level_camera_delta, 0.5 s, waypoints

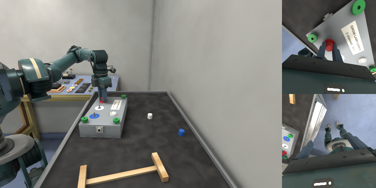R -388 157 312, 0 100 0, -71 0 -70, 110. L -183 302 679, 1 100 1, 70 0 -72, 22. Base. Camera 1457, 1 37 93, 100 -3 0

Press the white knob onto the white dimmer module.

R501499501500500500500 L501486499499499501514 B500500500
